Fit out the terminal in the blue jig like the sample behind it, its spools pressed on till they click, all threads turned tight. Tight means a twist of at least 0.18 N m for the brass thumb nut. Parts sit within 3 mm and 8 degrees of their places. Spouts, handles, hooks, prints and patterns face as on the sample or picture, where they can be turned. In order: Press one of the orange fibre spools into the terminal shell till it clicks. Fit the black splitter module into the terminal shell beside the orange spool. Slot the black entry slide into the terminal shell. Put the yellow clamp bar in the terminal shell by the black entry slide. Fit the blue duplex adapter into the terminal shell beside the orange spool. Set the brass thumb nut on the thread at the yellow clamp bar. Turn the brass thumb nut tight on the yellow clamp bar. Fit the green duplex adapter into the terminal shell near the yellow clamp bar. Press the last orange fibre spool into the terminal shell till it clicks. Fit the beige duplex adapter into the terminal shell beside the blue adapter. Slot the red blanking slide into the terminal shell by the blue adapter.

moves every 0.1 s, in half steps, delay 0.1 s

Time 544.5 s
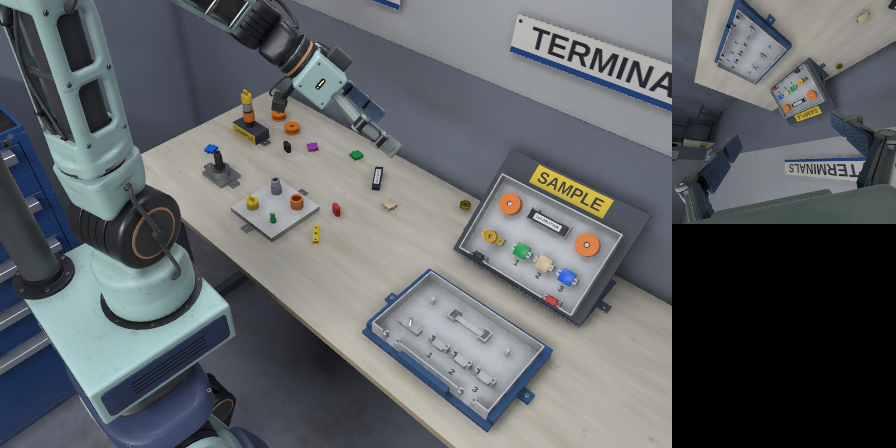C544 R522635442574567492491521597138e431538386

hold
R500504500
R500512500e500512500
R500524500e500526498
R500536500e500538500
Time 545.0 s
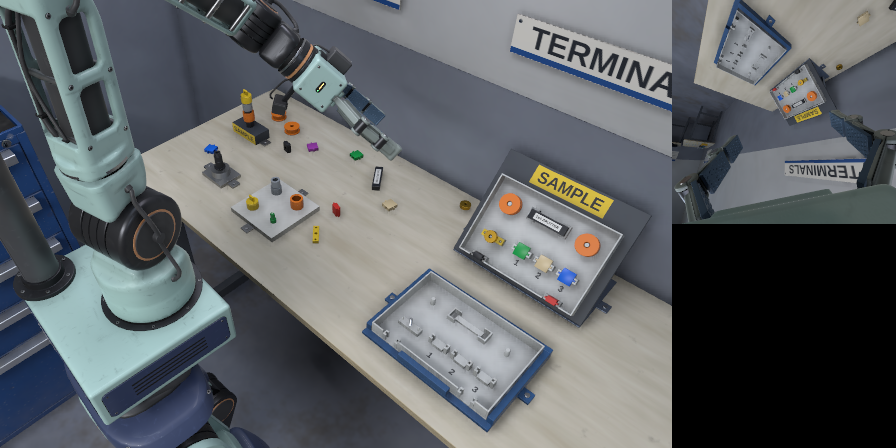C544 R522637442574567492491521597138e431539386

R500546500e501542504
R500552500e503542506
R500546500e502542502
R500544500e500542500
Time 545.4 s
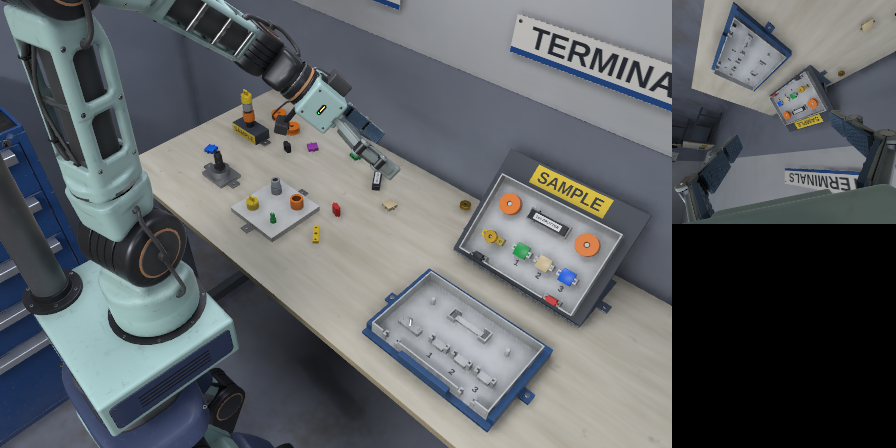C544 R522648442574567492491522597138e432548387

R500542500e500542500
R500540500e500540500
R500538500e500540498
R500538500e500540498
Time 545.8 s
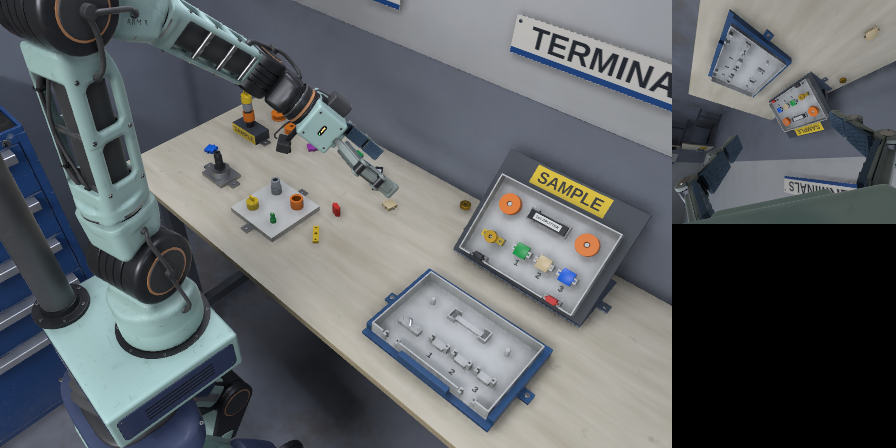C544 R522657442574567492491522597138e432557387

R500538500e500540498
R500540500e500540500
R500540500e500540500
R500542500e500542500
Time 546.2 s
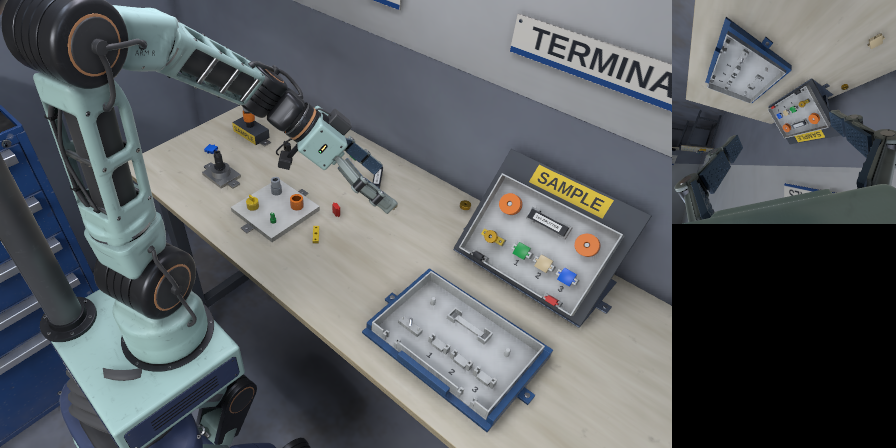C544 R522666442574567492491521597138e432566387

R500540500e498542500
R500540500e498542500
R500538500e499542496
R498528500e496540491
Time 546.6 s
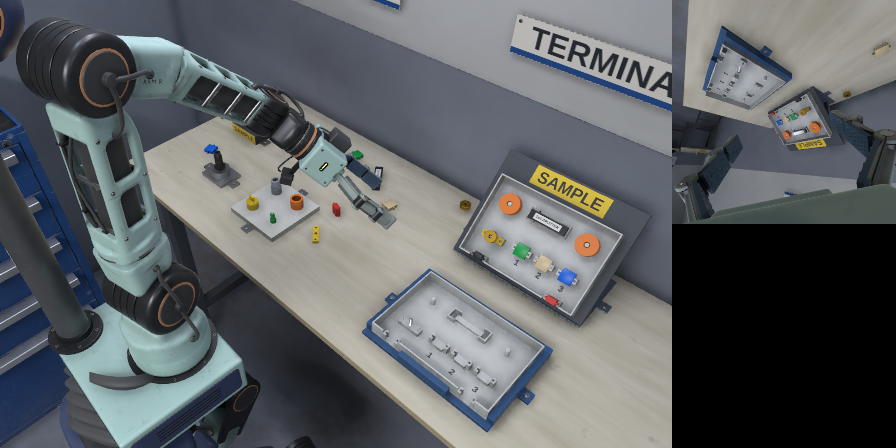C544 R522675442574567492491522597138e432575387

R500514500e495524493
hold
hold
hold
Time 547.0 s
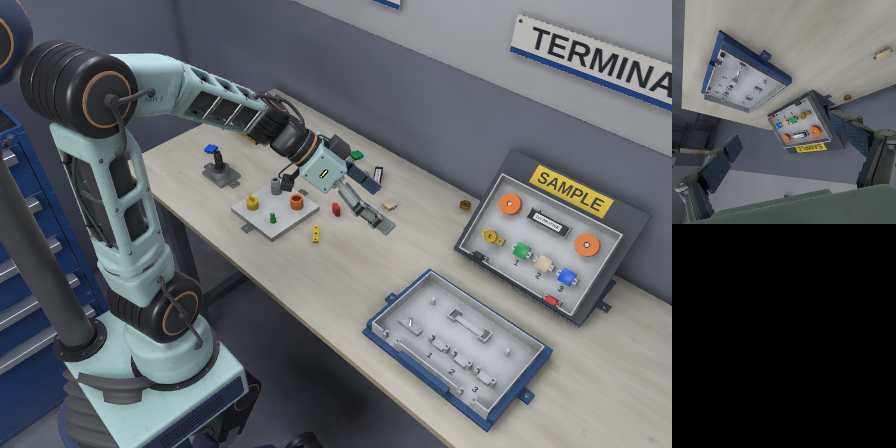C544 R522677442574567492491521597138e431581386

hold
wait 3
Re507500495
hold
hold
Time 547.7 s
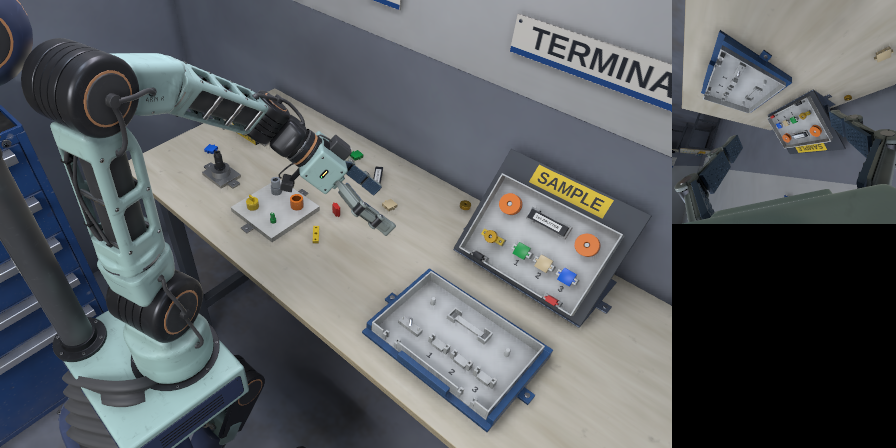C544 R522677442574567492491522597138e432581386

Re508500497
hold
hold
R500500498
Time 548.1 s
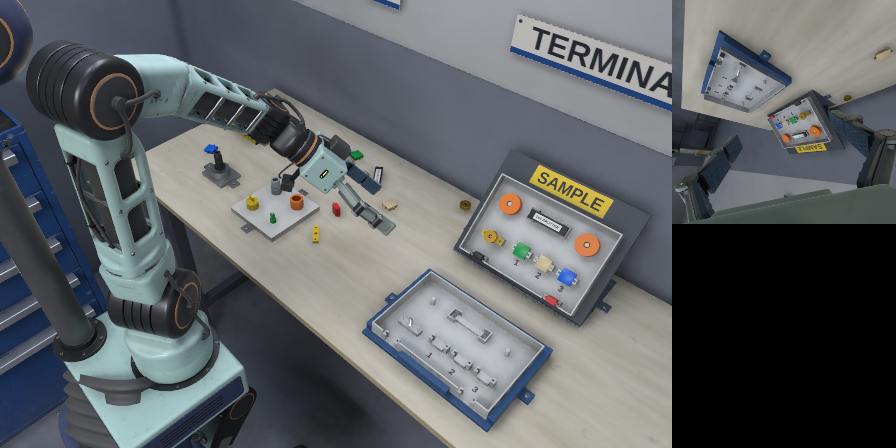C544 R522677442574567493490521597138e433581385

hold
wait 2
B501502501
B506508502
B512516504
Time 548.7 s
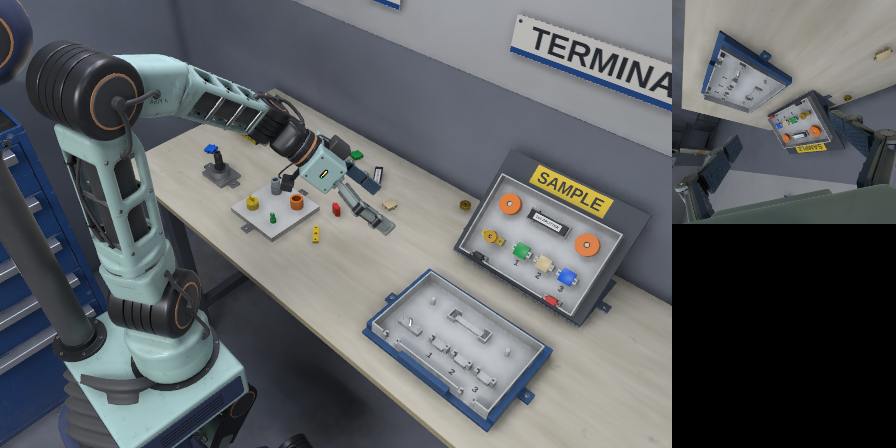C544 R522677442574567492490521597138e433581385

B518523506
B521528507
B523531508
B522530508
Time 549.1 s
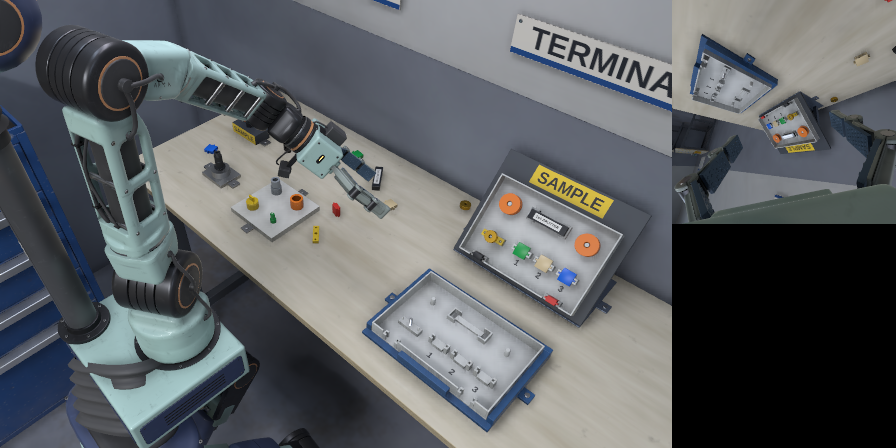C544 R520677455574567494489521597138e432581397

B520528507
B517523506
B512515504
B505507502
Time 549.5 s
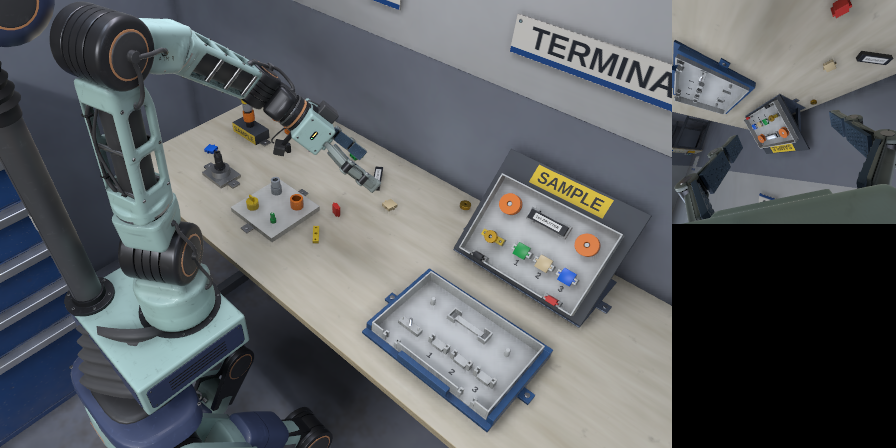C544 R516677473574567495487522597138e430581412

hold
hold
hold
hold
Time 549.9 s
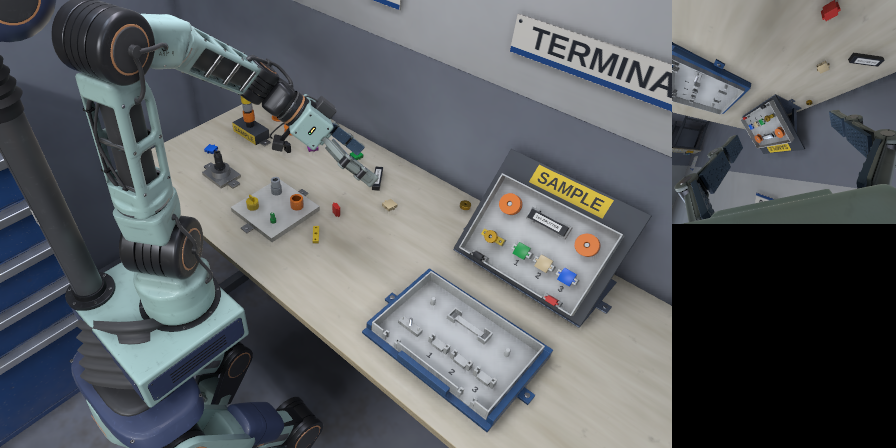C544 R516677475574567495487522597138e429581414

hold
R494502511504504501460
R486506527511506504460
R478510549518512509460
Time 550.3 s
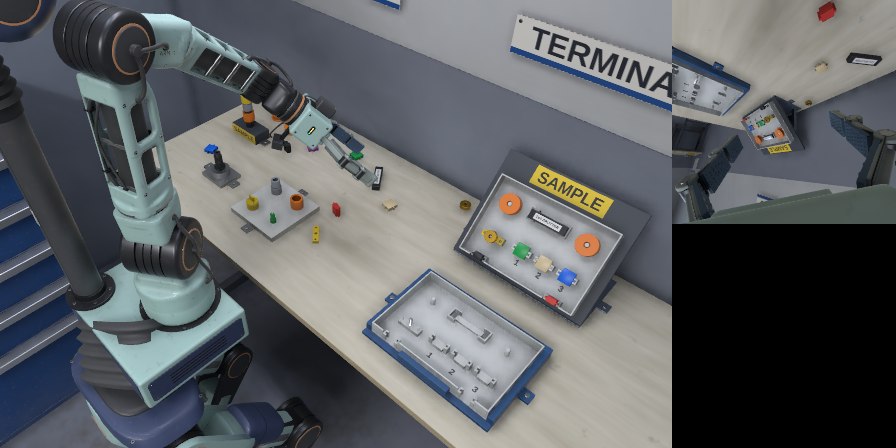C544 R515678477573568496488519597134e429581415

R472512562522516512460
R467514575525520514460
R465512575527520514460
R466514573527520514471
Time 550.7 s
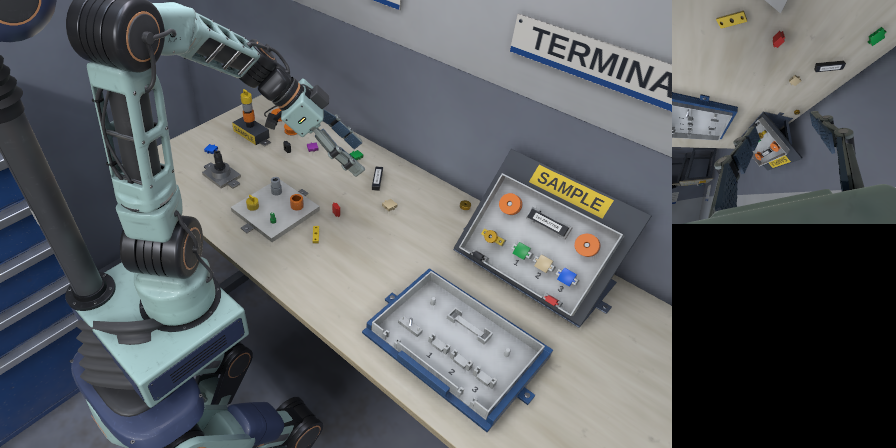C544 R508680491567575499500501600082e430581423

R466514573527522515500
R465514575525522516500
R465514575525522516500
R465514577525522516500
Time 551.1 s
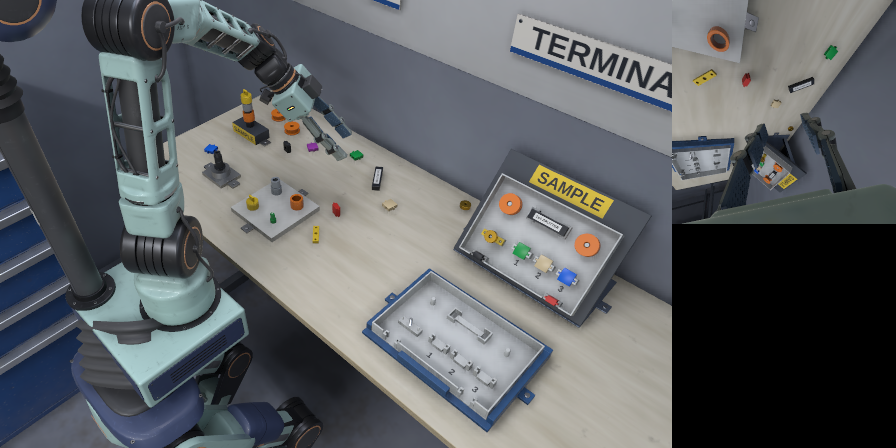C544 R500683507558581503518483597060e431583432

R465514575523522516500
R465514575523524516500
R465514575521524517500
R467514575521524517500
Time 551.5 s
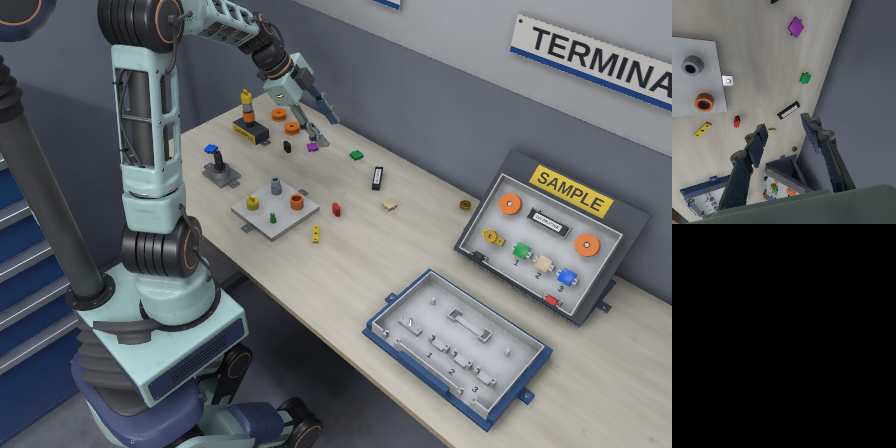C544 R493687524549587508538470588060e433585443

R465514575522526519500
R466514573520524519500
R465514575520524519500
R467514575519526517500
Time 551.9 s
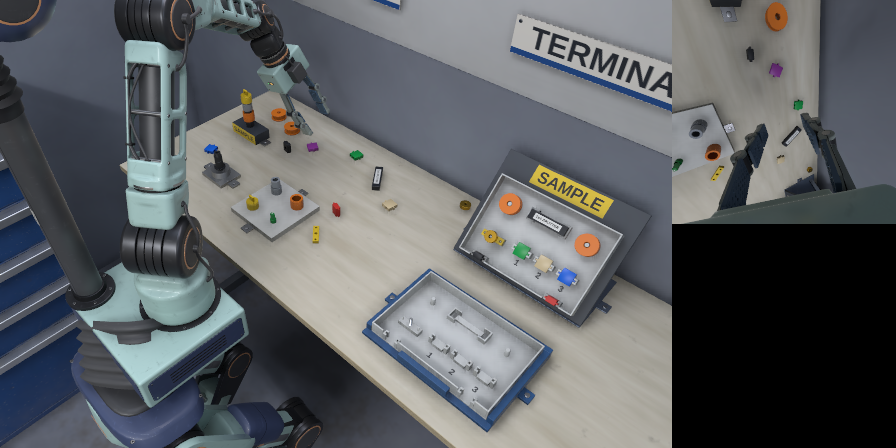C544 R485690540538591513558465573060e434590453

R465514575520526519500
R465514575518526519500
R465512575516526520500e501532549
R464514573516526520500
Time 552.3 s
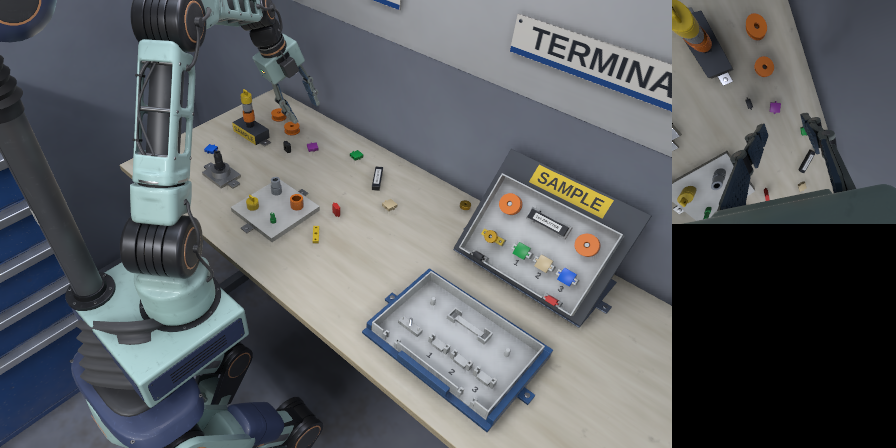C544 R477693557528594518577467555060e436596463

R465514575516528522500
R467514575514526520500
R467514575514526520500
R465514575512526522500
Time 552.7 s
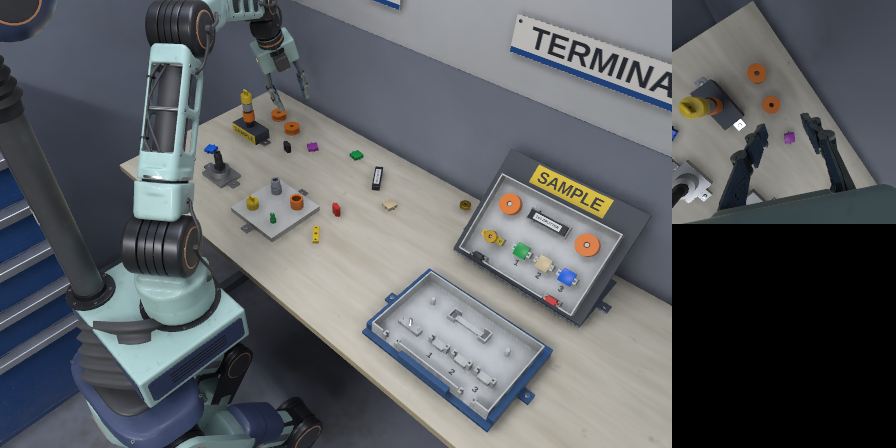C544 R469696573518596522591475534060e436604474

R465514575512528522500
R467520575510528523500
R468526569510526523500
R477538553510524521500
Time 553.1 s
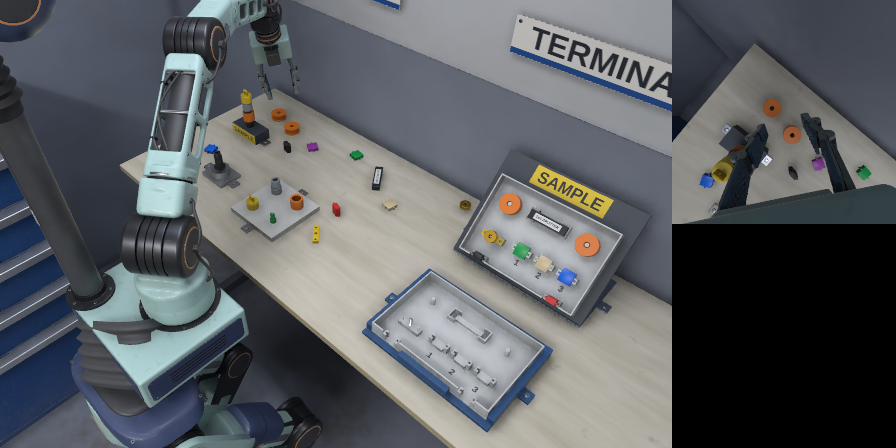C544 R461700590507596527599490512060e438616485

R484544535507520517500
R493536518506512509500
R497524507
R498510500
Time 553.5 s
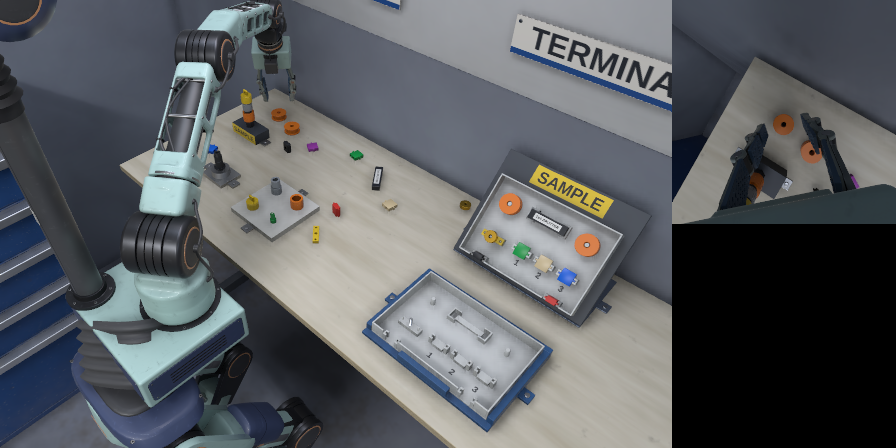C544 R458708596501595530600500499060e440625490

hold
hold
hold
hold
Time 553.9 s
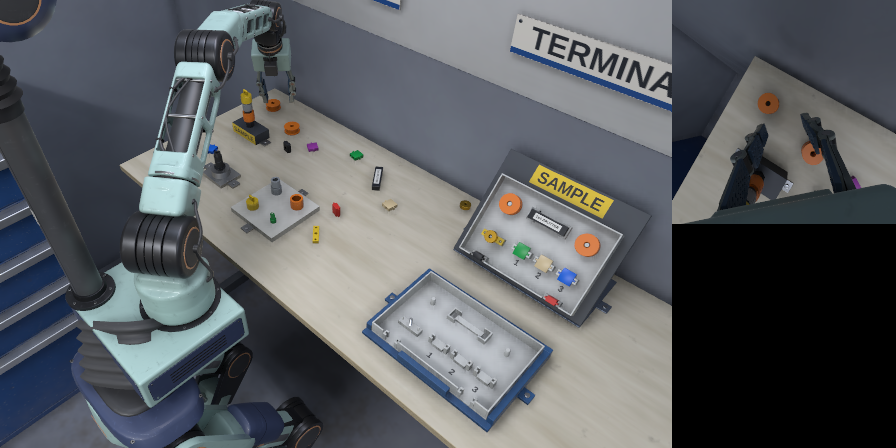C544 R458709596501595531600500500060e440625490

R494500511
R485500521500500502500
R484502523
R487500519
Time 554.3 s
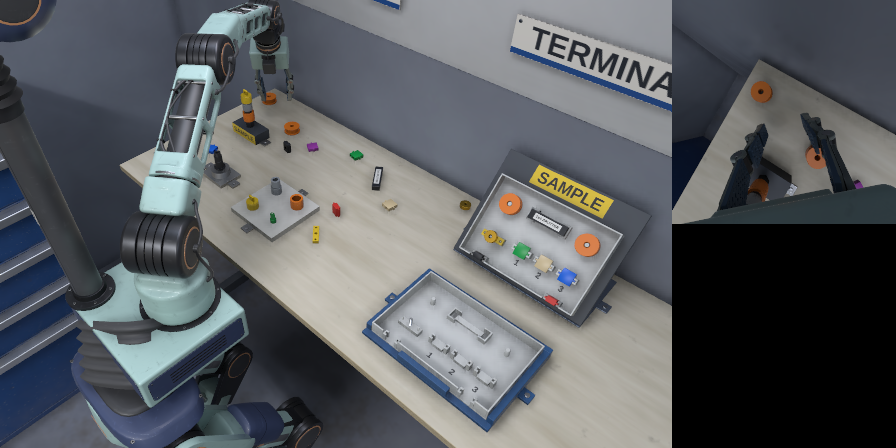C544 R456709599500595531600500500060e440627492

hold
R498500502
hold
hold
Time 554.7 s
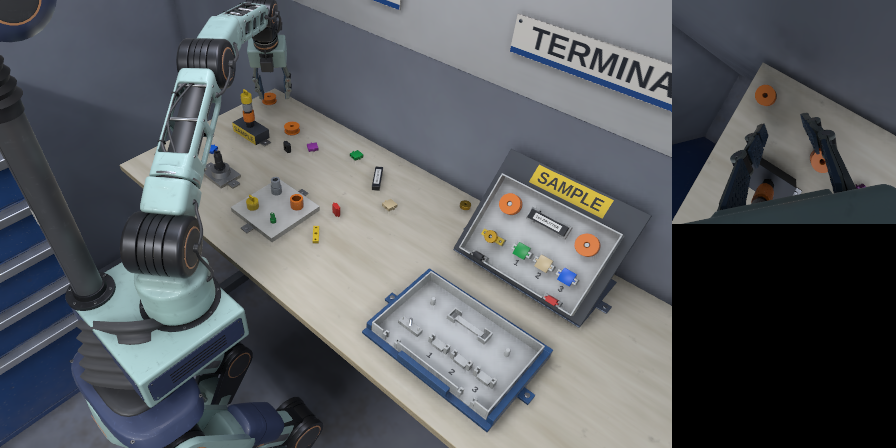C544 R455709601500595531600500500060e439630494

hold
R510500486500504500500
R519500470498510500500
R533498447498518500500
R542500429498524500500
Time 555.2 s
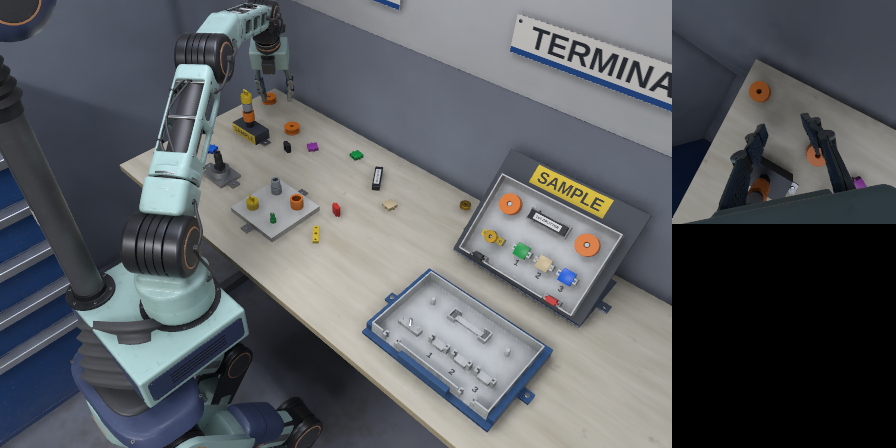C544 R458709597501595530600501494060e439627492

R546498425500524500500
R541500432500522498500
R530500450498518498500
R515500471498510500500
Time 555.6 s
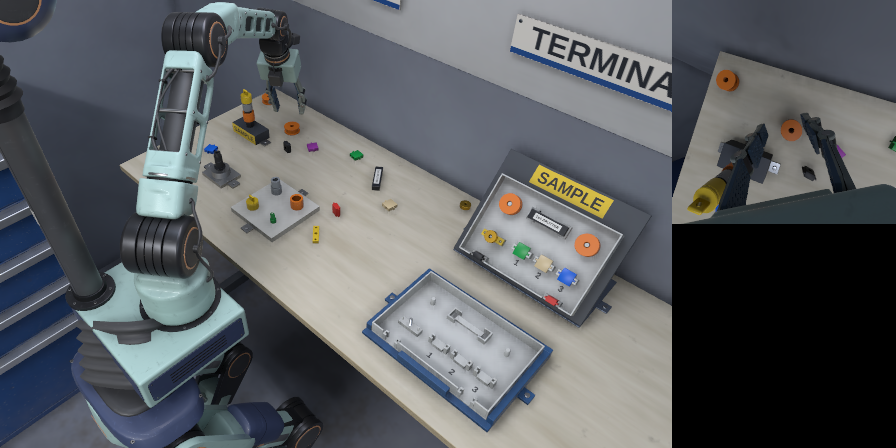C544 R467709582507595530597500477060e439613482

R508502486498504500500
R503500495
hold
hold
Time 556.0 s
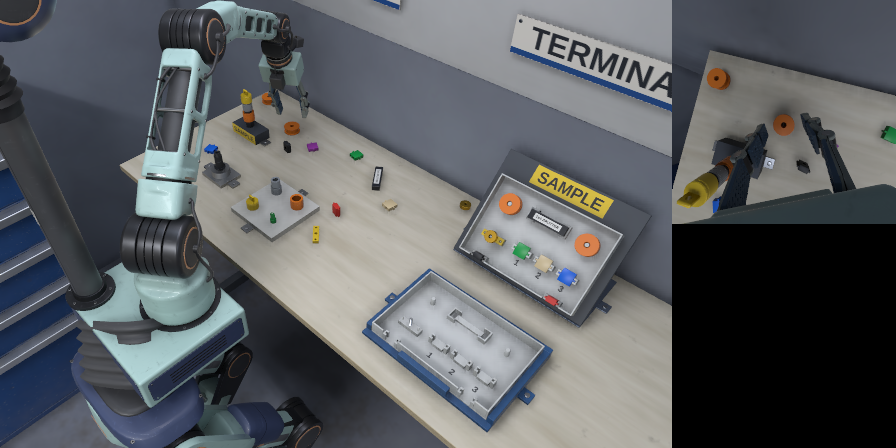C544 R469709579508595529597500474060e439610480

hold
R496514499
R494526499
R494536499
R495540497
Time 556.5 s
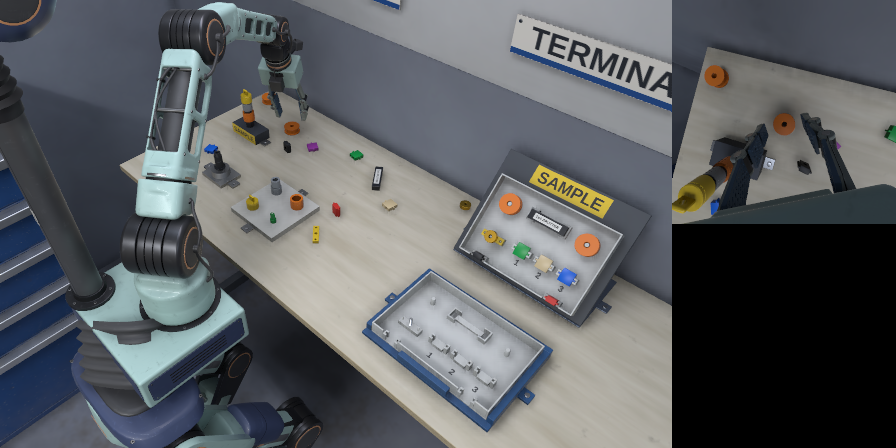C544 R468711579508595529597500474060e439611481

R497536496
R498528498
R500518500
R500512500
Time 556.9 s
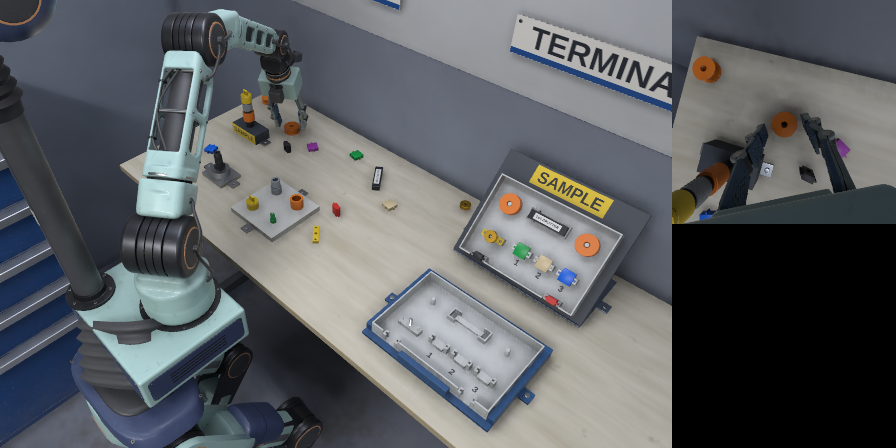C544 R467719578508595529597500474060e439613482

hold
hold
R500500500500500500460
R500500500500500500460
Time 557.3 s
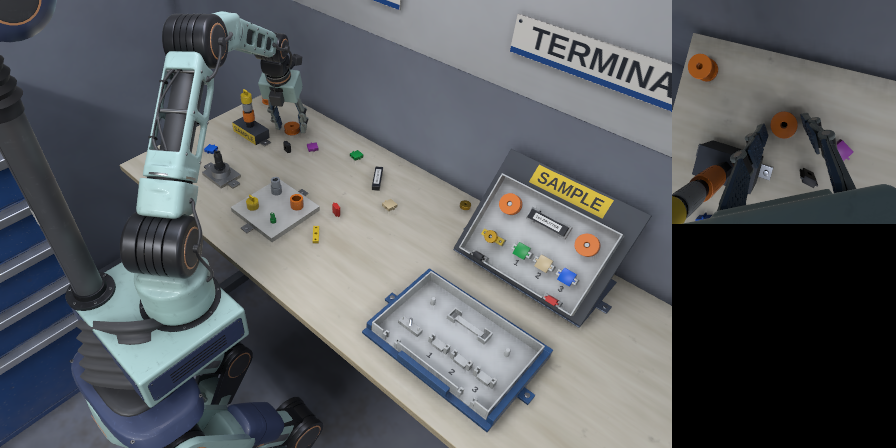C544 R467721578508595529597500474060e439614483

R500500500500500500460
R500500500500500500460
R500500500500500500490
R500500500500500500490
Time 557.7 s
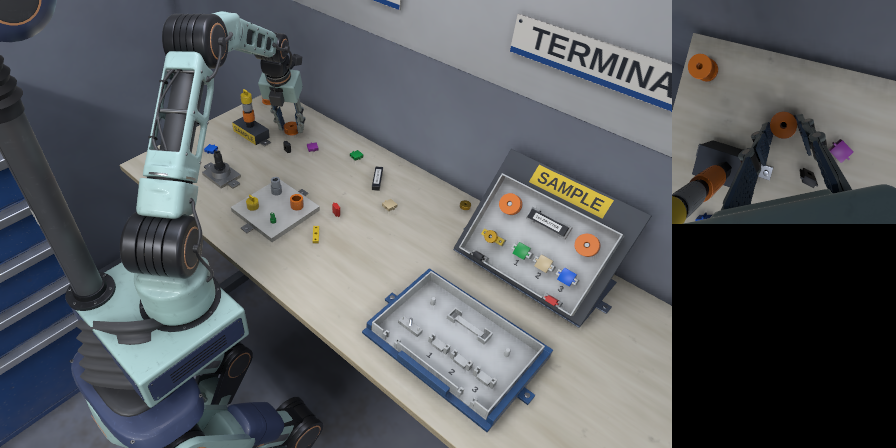C544 R467721578508595529597500474042e439614483

R500500500500500500490
hold
hold
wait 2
R500484500
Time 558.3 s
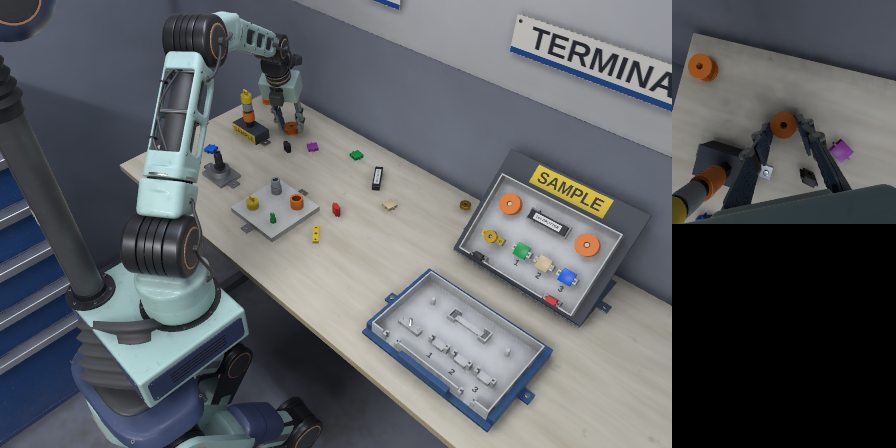C544 R467721578508595529597500474042e439614483

R502466500500502500500
R508438488498508500500e487476482
R515424473498514500500
R529436446498516502500
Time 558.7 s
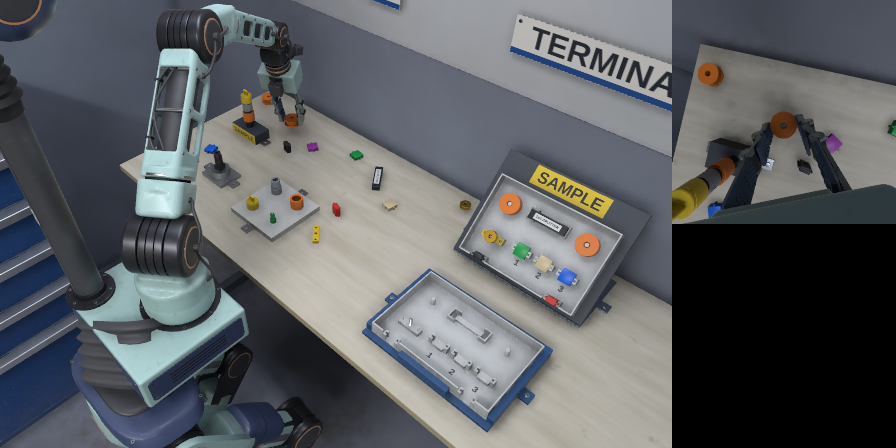C544 R468711577509596528595500470042e438611481

R545462423496518503500
R553484411496518503500
R556494405496518503500
R554500405496518501500
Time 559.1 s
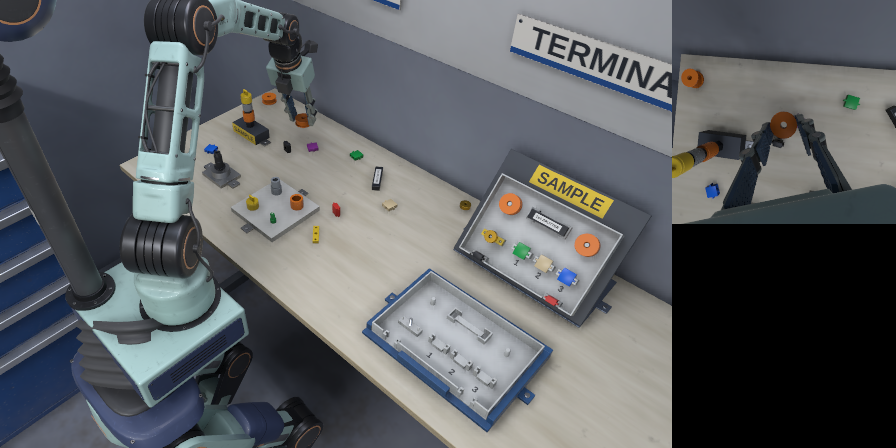C544 R478703560511596526591501458042e438601470

R556500403496520501500
R554500405496518501500
R556500403496518501500
R556502403496520501500
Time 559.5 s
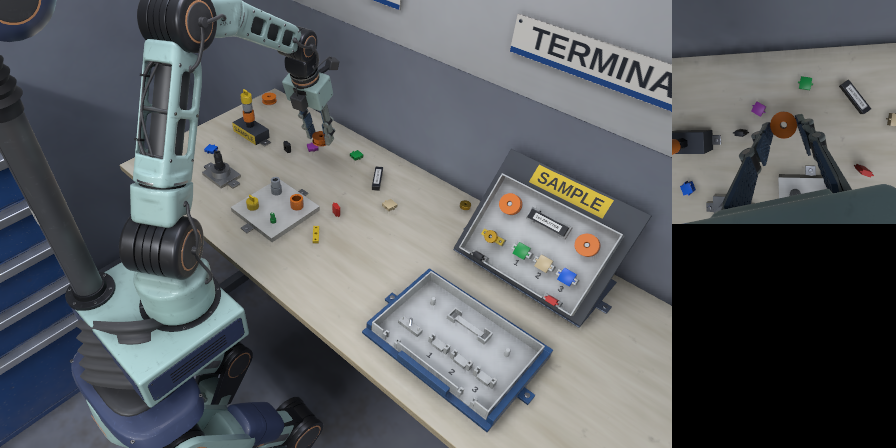C544 R490703539513597522584501446042e440594459

R555500407498518500500
R557500407498518500500
R556500405498520500500
R553500407498518500500
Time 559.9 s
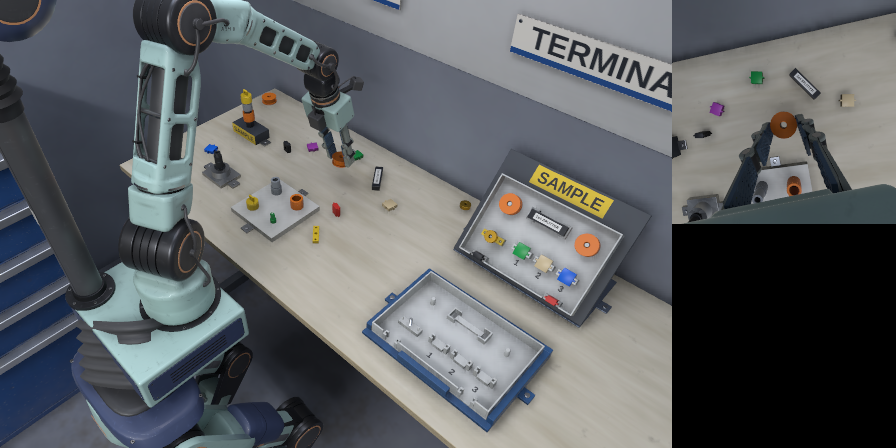C544 R503703517516597519575501434042e442589449

R552500405498518500500
R554500405498518500500
R556500405498520500500
R557500407498520500500
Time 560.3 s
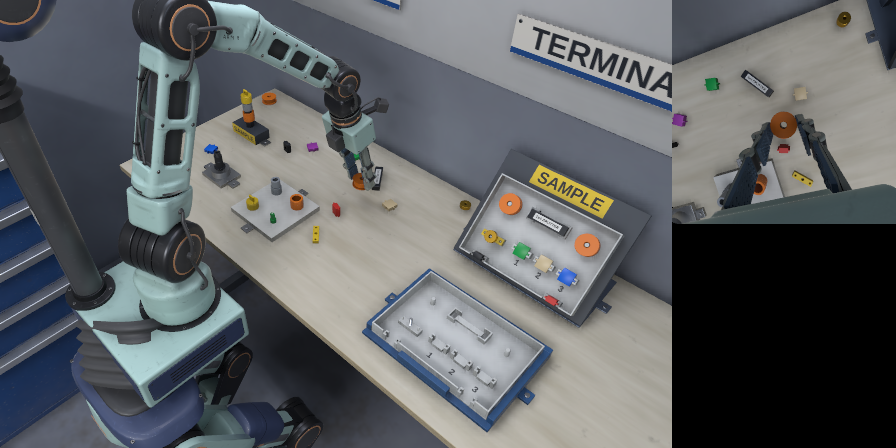C544 R515703497518597516565501424042e444587441

R556500403498520498500
R556500405498518498500e508498486
R554500405498518498500
R556502405498518498500
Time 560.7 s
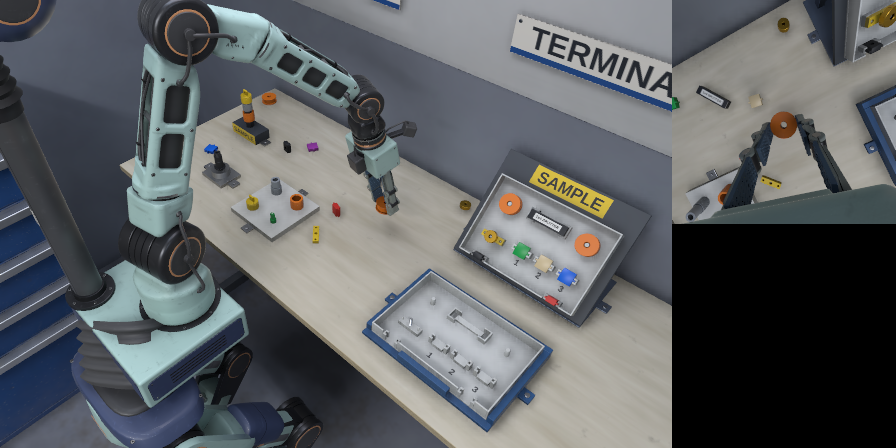C544 R527703476520597513554500416042e446586437

R554500405500518498500
R556500403500520498500
R555500407500520498500
R555500407498518498500
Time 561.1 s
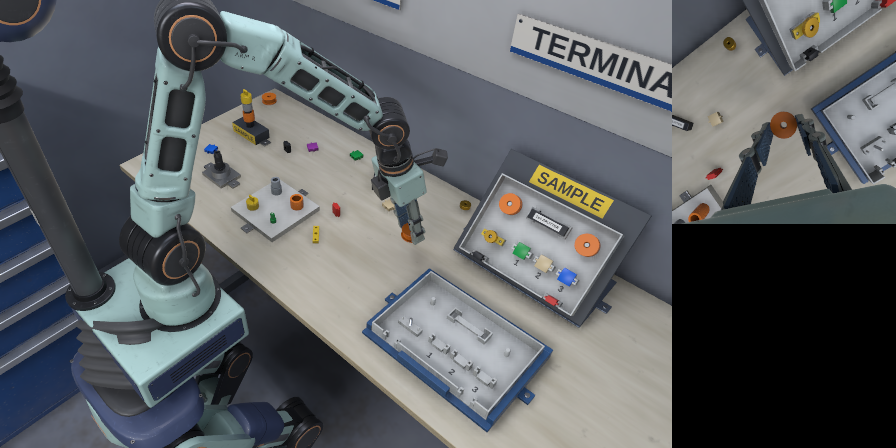C544 R539703455523597510541500409042e451586434

R556500405500518498500
R554500405500518498500
R554500405500520498500
R555500407499520496500
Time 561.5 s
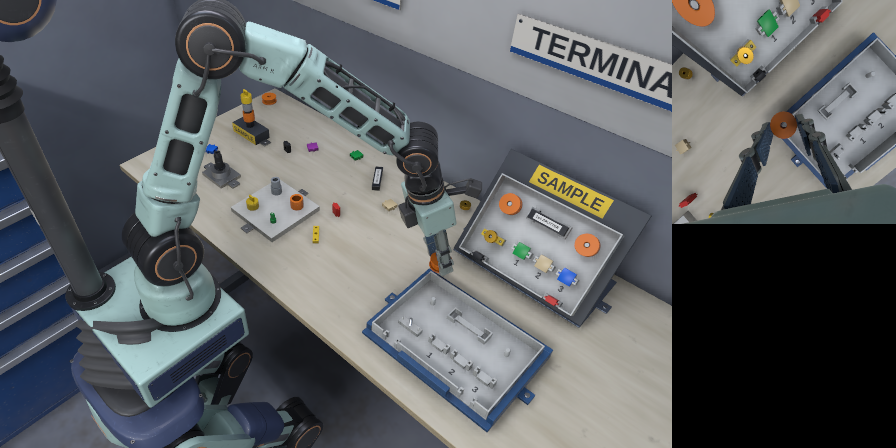C544 R551703434525597507528500404042e459588432

R556500405499518496500
R556498405499518496500
R555500407501518496500
R553502407499518496500e550528487
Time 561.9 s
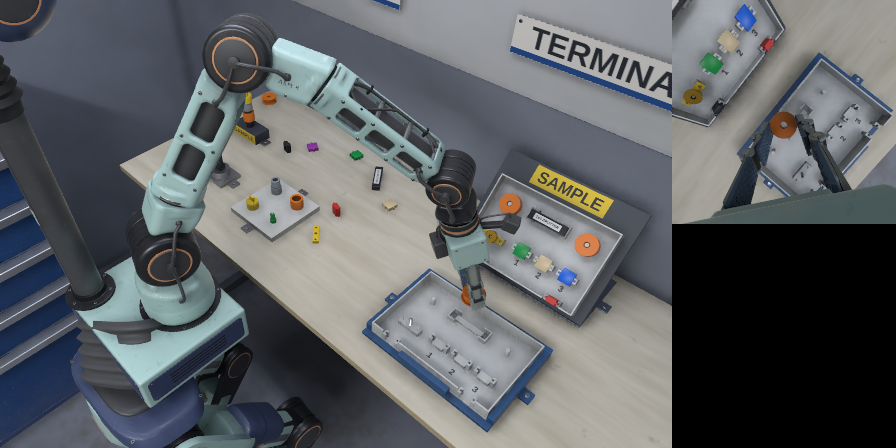C544 R564703413527596503514499401042e469592429

R551508410499518496500
R542520429499516496500
R529534448502512498500
R516534477500506498500
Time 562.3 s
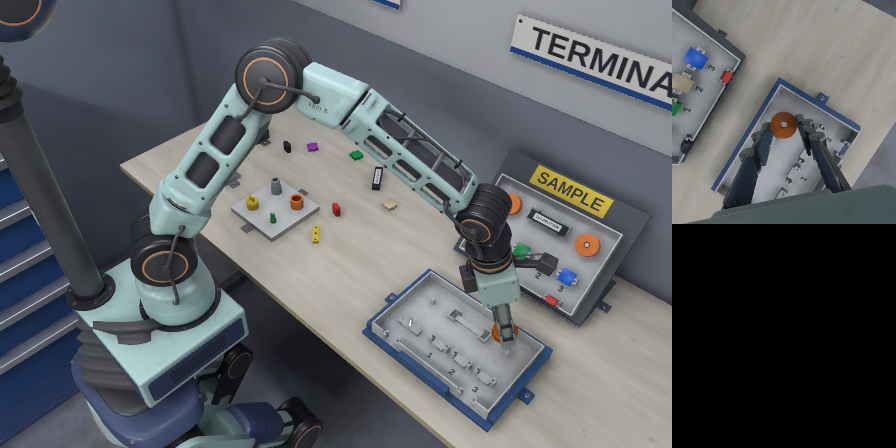C544 R574707395529596500502500400042e480599425

R505526493
R500512500
hold
hold
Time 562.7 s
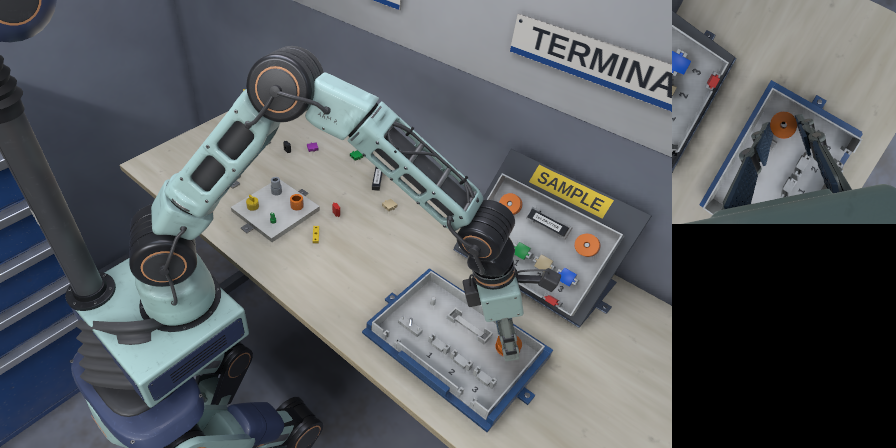C544 R575711393530595500500500400042e483602424

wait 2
R503504504
R503510506
R503510504
R500506500
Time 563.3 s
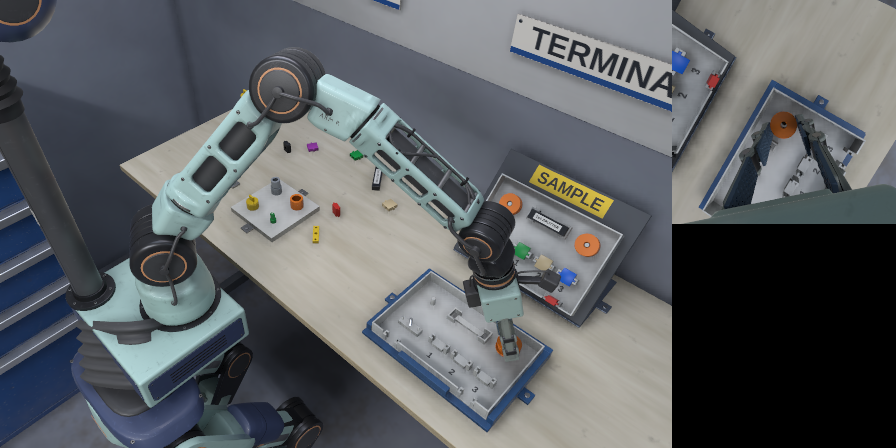C544 R575713394529596500500500400042e484602424

R502504500
R502508500
R502510500
R500512500
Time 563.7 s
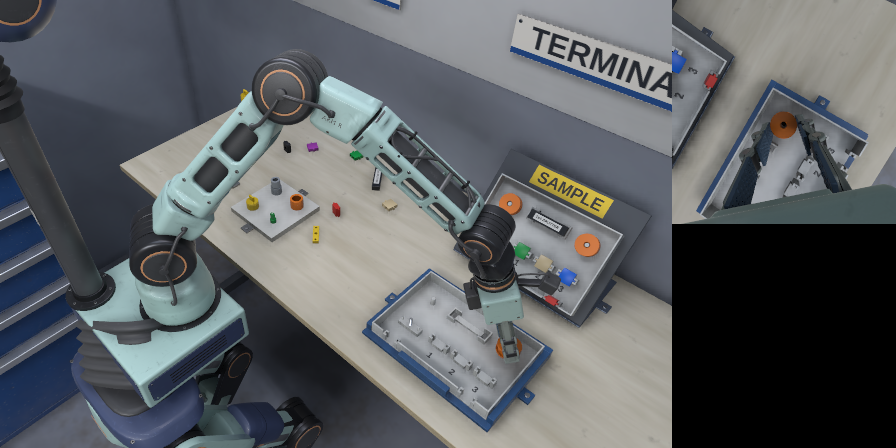C544 R576714394530596500500500400042e485603424

R498512500
R498512500
R500512500
R500512500
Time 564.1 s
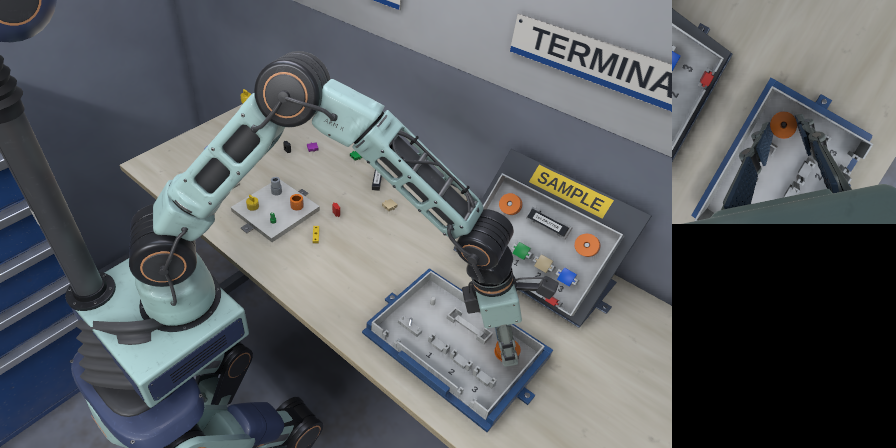C544 R576717394530595500500500400042e486603424

hold
hold
R500512500
R500520500
R500528500
